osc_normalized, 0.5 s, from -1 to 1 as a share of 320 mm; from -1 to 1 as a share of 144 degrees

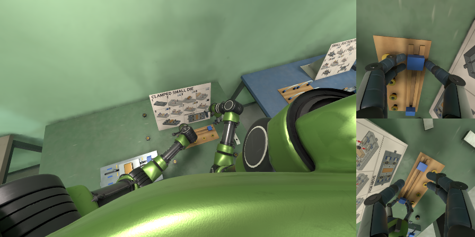R 398 -330 153, 0 0 -100, -82 -58 0, 45, tips 0 -32 146, 12 30 147, -12 30 147. L 365 -131 33, 0 -1 -100, 100 5 0, 39, tips 0 28 146, 12 -27 147, -12 -28 147. Base. Camera 92 -17 939, 42 -11 -90, -25 -97 0

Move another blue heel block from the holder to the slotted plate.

[0.001, 0.000, 0.000, 0.000, 0.000, 0.000, 0.28, 0.000, 0.000, 0.000, 0.000, 0.000, 0.000, 0.000, 0.000, 0.000, 0.000, 0.000, 0.000, 0.000, 0.000, 0.000, 0.78, 0.000, -0.046, -0.017, 0.000, 0.034, -0.013, 0.000, 0.037, -0.012, 0.000, 0.000, 0.000]
